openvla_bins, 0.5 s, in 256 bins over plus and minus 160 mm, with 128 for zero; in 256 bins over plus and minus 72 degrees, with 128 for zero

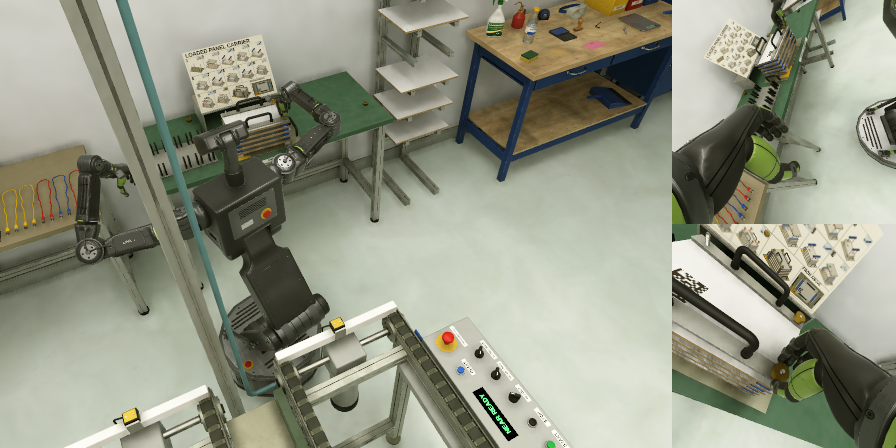R -262 -539 2459, 2 67 74, -42 -66 62, 29, tips 15 24 125, 21 67 125, 4 70 125, -13 66 122, -27 68 109. L -775 -135 1895, 1 68 73, -40 67 -62, 50, tips 15 -15 124, 21 -79 125, 4 -79 125, -13 -80 121, -28 -81 110. Base. Camera 2442, -1 -68 -73

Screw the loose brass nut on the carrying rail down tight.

128 128 128 128 144 146 63 128 126 127 128 127 127 128 121 128 128 120 128 128 123 128 128 128 128 128 128 128 132 128 128 128 128 128 128 128 128 128 128 128 128 128 128 128 128 128 128
